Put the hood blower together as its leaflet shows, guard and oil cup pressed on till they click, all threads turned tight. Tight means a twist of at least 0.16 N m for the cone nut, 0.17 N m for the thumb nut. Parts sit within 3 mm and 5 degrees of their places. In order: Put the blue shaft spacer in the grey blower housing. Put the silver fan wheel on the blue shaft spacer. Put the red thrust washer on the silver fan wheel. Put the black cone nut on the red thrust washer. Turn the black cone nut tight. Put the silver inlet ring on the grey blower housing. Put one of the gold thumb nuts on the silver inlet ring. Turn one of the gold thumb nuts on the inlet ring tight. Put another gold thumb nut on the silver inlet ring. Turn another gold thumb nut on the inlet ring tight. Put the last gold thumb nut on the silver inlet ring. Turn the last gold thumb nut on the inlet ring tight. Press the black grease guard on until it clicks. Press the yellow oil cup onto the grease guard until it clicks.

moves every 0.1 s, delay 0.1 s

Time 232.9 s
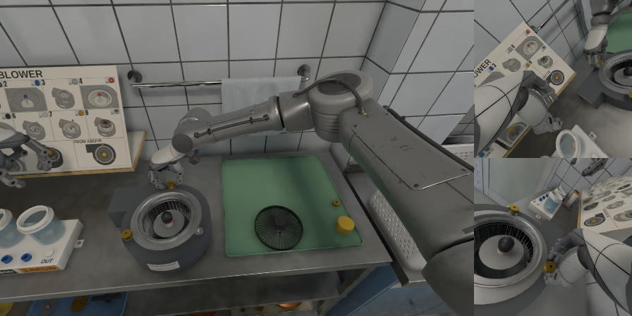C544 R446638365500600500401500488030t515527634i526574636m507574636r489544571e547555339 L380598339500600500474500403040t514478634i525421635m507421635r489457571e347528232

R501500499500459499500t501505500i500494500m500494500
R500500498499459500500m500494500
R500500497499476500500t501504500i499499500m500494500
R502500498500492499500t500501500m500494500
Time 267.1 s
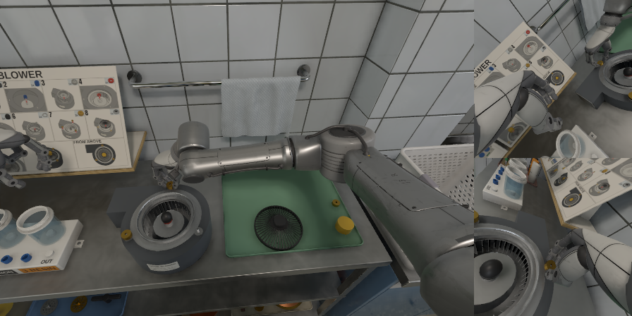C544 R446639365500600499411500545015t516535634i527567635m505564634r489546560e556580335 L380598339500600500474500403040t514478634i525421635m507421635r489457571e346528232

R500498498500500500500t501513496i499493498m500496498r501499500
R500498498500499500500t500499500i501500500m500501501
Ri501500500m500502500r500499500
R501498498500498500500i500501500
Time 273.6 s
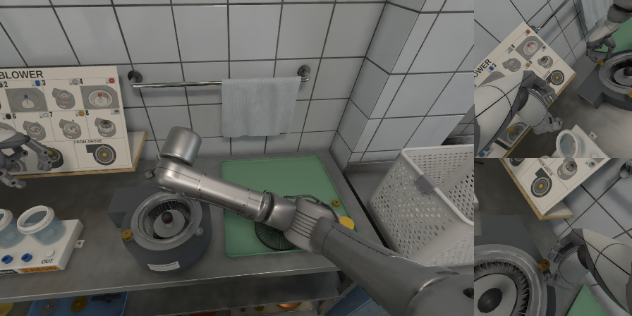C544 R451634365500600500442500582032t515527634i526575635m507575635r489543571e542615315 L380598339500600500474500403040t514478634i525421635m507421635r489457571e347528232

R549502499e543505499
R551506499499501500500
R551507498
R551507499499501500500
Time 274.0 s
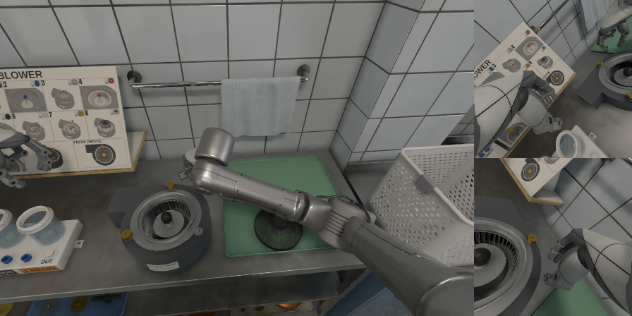C544 R471635365500600500443500582032t515526634i526575635m507575635r489543571e560616315 L380598339500600500474500403040t514478634i525421635m507421635r489457571e346528232

R552508499499503500500
R552508499500504500500
R552507499500505499500
R551507499500506499500
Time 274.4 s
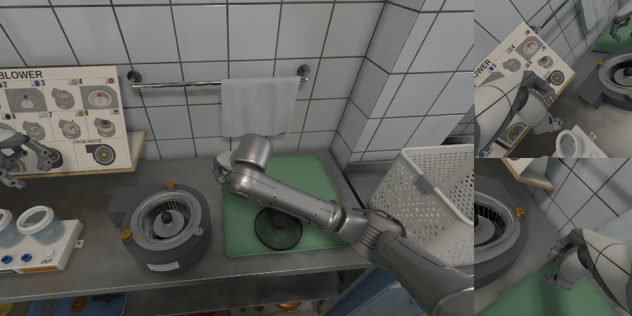C544 R493639365499600500447500585032t515526634i526575635m507575635r489543571e579620308 L380598339500600500474500403040t514478634i525421635m507421635r489457571e346528232

R551508499499506500500
R551508499499506500500
R551507499500507499500
R550507499500507499500e534496479
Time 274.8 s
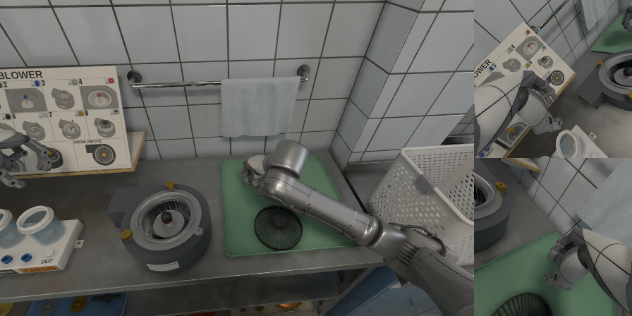C544 R515642365499600500455500589032t515526634i526575635m507575635r489543571e595622299 L380598339500600500474500403040t514478634i525421635m507421635r489457571e346528232

R550507498500506500500
R551508498500506500500
R551507499500507499500
R551507499500507499500
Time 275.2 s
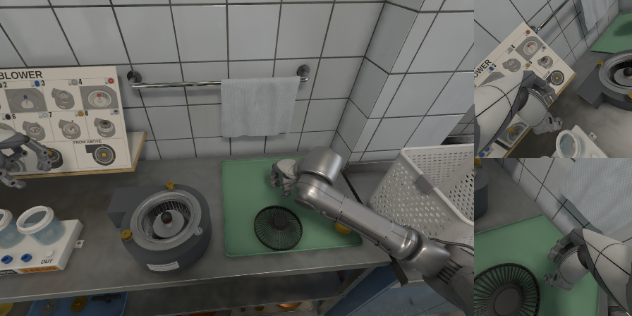C544 R537646364499600500464500593032t515526634i526575635m507575635r489543571e610620288 L379598339500600500474500403040t514478634i525421635m507421635r489457571e346528232

R551507499500506500500
R550508499500506500500
R550507499500507500500
R551507499500507500500
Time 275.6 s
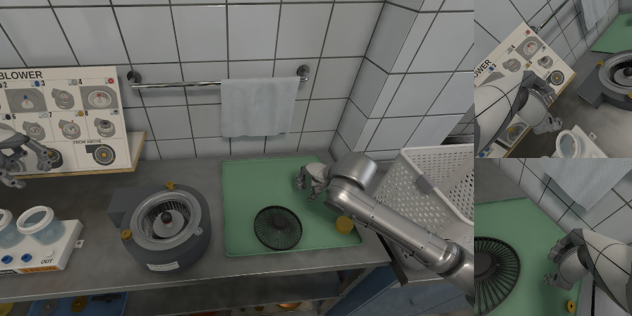C544 R559649364500600500473500596032t515526634i526575635m507575635r489543571e622617276 L379598339500600500474500403040t514478634i525421635m507421635r489457571e346528232

R549507499500506499500
R543506499500506499500
R535505499500507500500
R525503499500506500500
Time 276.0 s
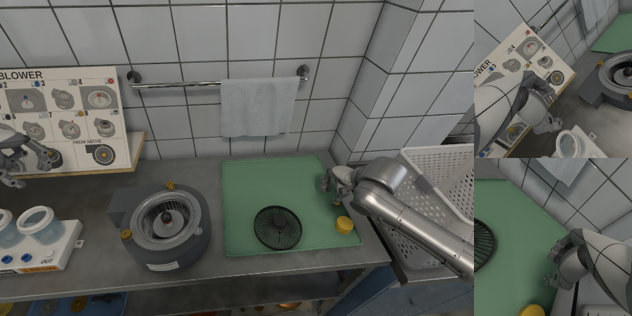C544 R578652364500600499483501598032t515526634i526575635m507575635r489543571e630612266 L379598339500600500474500403040t514478634i525421635m507421635r489457571e346528232

R517502499500504499500
R509501499
hold
R500499499
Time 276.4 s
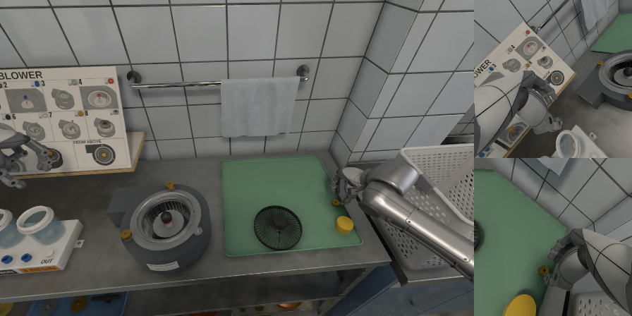C544 R585653364500600499488501599032t515526634i526575635m507575635r489543571e632611263 L379598339500600500474500403040t514478634i525421635m507421635r489457571e346528232

hold
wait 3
R499500499
hold
hold
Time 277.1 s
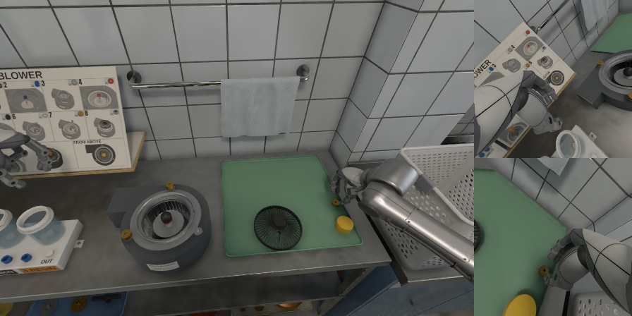C544 R584653364500600499488501599032t515526634i526575635m507575635r489543571e632611263 L379598339500600500474500403040t514478634i525421635m507421635r489457571e346528232

hold
R502503499
R503507499
R502513499
R501517499
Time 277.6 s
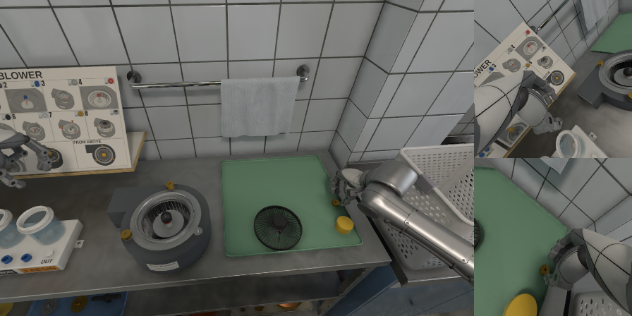C544 R585654364500600499488501599032t515526634i526575635m507575635r489543571e632611262 L379598339500600500474500403040t514478634i525421635m507421635r489457571e346528232

R500514499
R500509499
R500505499
hold
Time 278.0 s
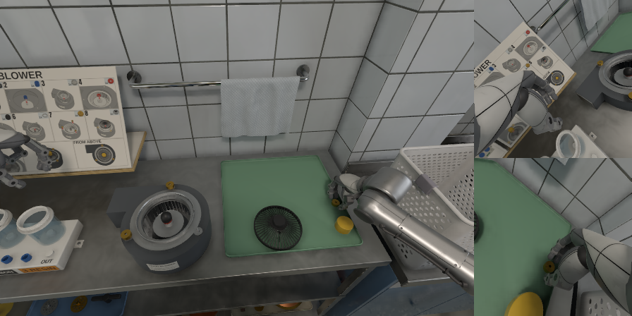C544 R585661364500600499488501599032t515526634i526575635m507575635r489543571e630614261 L379598339500600500474500403040t514478634i525421635m507421635r489457571e346528232

hold
Rt500501500i500498500m500498500
Rt501504500i500495500m500495500
Ri500495500
Rt501504500i500495500m500495500
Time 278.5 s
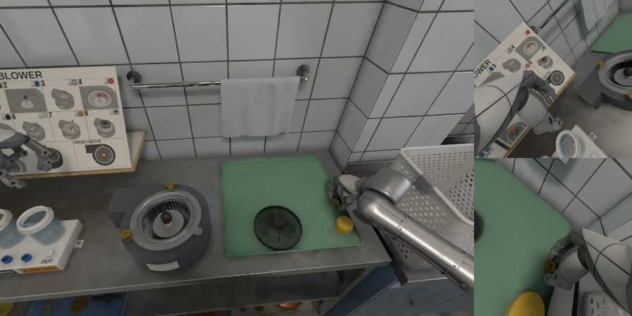C544 R585662364500600499488501599029t515528634i526573636m507573635r489543571e630614261 L379598339500600500474500403040t514478634i525421635m507421635r489457571e346528232

Rt500503501i500495500m500495500
Rt500503501i500494500m500495500
Rt500499500i500499500m500495500
Rt500504499i500498499m500498499
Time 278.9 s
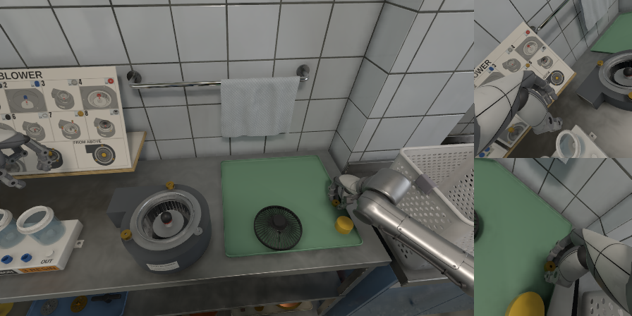C544 R585662364500600499488501599020t515531635i526567636m507567636r489543571e630614261 L379598339500600500474500403040t514478634i525421635m507421635r489457571e346528232

Rt501512497i499495498m499497498r500500498
Rt502515496i499494498m499496497r500500497
Rt501513496r500500497
Rt501513497i499493498m500494498r500500497
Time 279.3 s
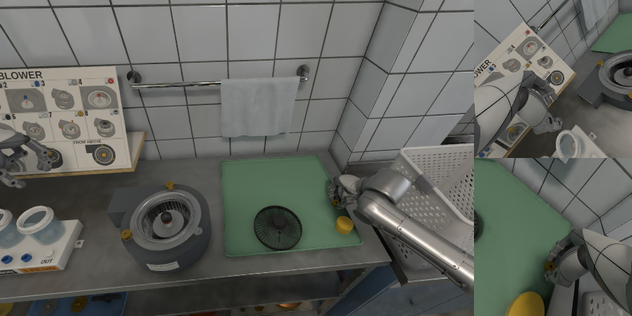C544 R585662364500600499488501599018t515532634i526566635m507566635r489543570e630614261 L379598339500600500474500403040t514478634i525421635m507421635r489457571e346528232

Rt501512497r500500497
Rt501512497i498492498r500500497
Rt501513496r500501497
R500498499t501513497r500501497
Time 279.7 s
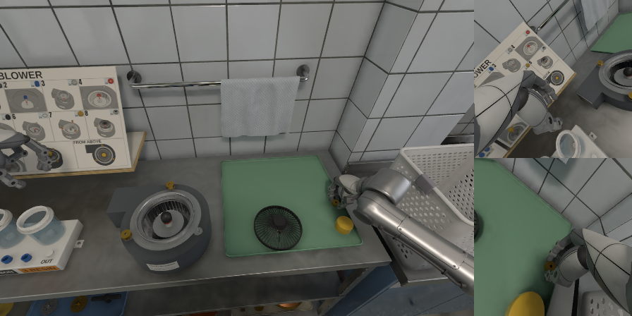C544 R585662364500600499488501599017t516533634i526566636m507566635r489543566e630614261 L379598339500600500474500403040t514478634i525421635m507421635r489457571e346528232

R500493499t501514496r500501497
R498487498t501514496r500501497
R488484495t501514495
R477483492t501515496i499491497m500493497r500501499e497501507
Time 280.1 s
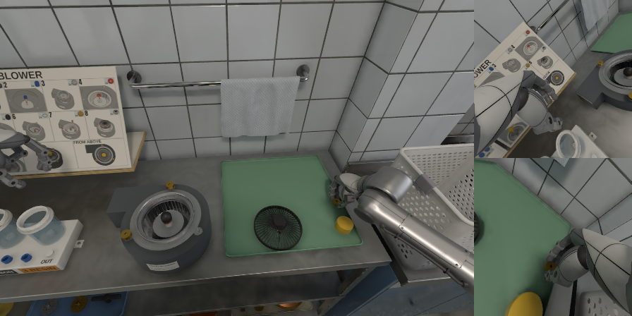C544 R584659363500600499488501599017t516533634i525566636m507566635r489545562e631614261 L379598339500600500474500403040t514478634i525421635m507421635r489457571e346528232

R464485488t500515496r500501499e491507510
R456487485t501516496i499490497
R452488483500498500500t501517495
R451488483500496500500t501517495m499492497
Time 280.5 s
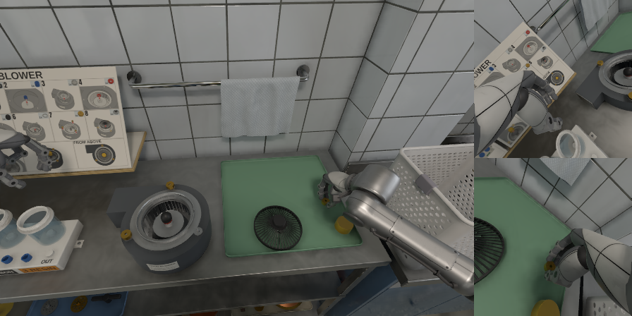C544 R570653359500600499488501599017t516533634i526566636m507566635r489546560e627617265 L379598339500600500474500403040t514478634i525421635m507421635r489457571e346528232

R451489483500494500500t501517495
R451488483500491501500t501517495
R451488483499488501500t501517495m500493497
R452489483499486500500t501517495
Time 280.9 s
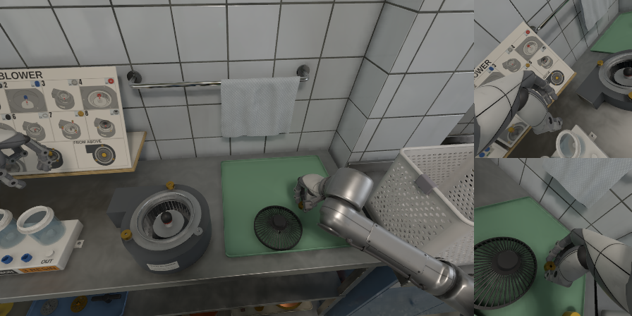C544 R548648352500600500479500598016t516533634i526566636m506565635r489546560e618623271 L379598339500600500474500403040t514478634i525421635m507421635r489457571e346528232

R452489483500485500500t500517495
R452488483500485501500t500517495
R452488483499485501500t500517495e476502527
R452488483499485501500t500517495e474501528
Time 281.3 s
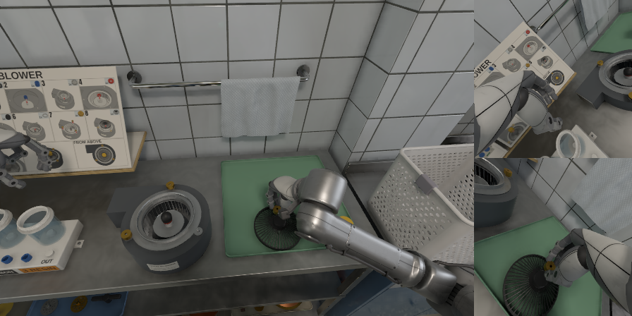C544 R527643345501600500458500591016t516533634i526566636m507565635r489546560e609626281 L379598339500600500474500403040t514478634i525421635m507421635r489457571e346528232

R452488483499485501500t500517495e471501527
R452488483500485501500t500517495
R452488483500485501500t500517495
R452488483500485501500t500517495
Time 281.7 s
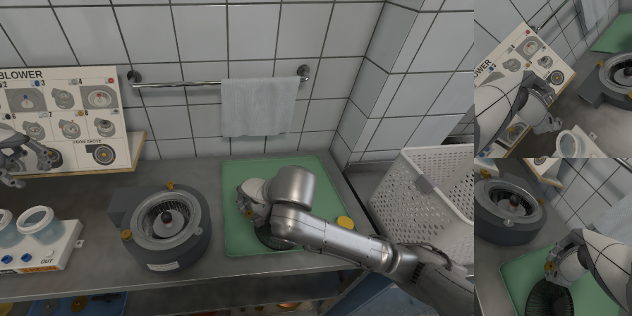C544 R508639338501600500441501581016t516533634i526566636m507565635r489546560e596626293 L379598339500600500474500403040t514478634i525421635m507421635r489457571e346528232

R453488483499485501500t500517495
R455489483499486501500t500517495
R461491486500486501500t500517495
R469494489500486501500t500517495
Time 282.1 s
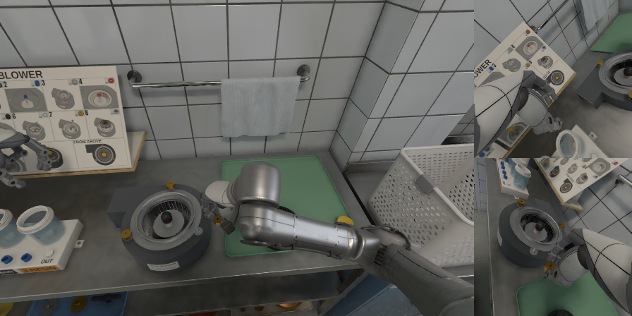C544 R484633330501600499423501564016t516533634i526566636m507565635r489546560e580625303 L380598339500600500474500403040t514478634i525421635m507421635r489457571e346528232

R479498492500487501500t500517495
R488501495500490501500t500517494
R495500497t500517494
Rt500517495
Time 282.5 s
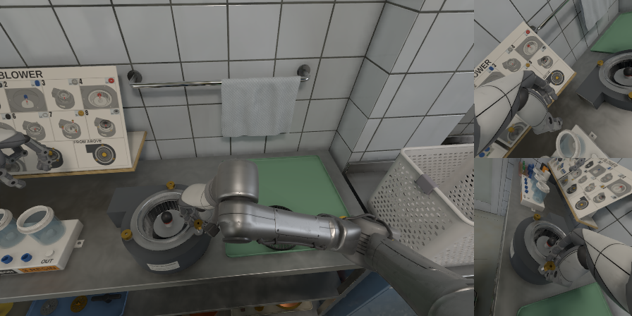C544 R473633327501600500412501548016t516533634i526566636m507565635r489546560e573622308 L380598339500600500474500403040t514478634i525421635m507421635r489457571e347528232

Rt500517495
Rt500517495
Rt500517495
Rt500517495i497490496
Rt500517495
